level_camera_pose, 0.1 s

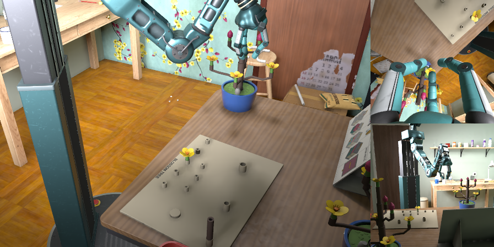R 205 488 1156, 0 100 0, -95 0 32, 27, tips 0 -22 152, 19 11 152, -19 11 153. Base. Camera 824, 0 55 83, 100 0 0
R551622539500600500405500532027t500500500i500500500m500500500 B500500500

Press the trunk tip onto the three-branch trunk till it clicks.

R550624525500600499408500540028i501500500
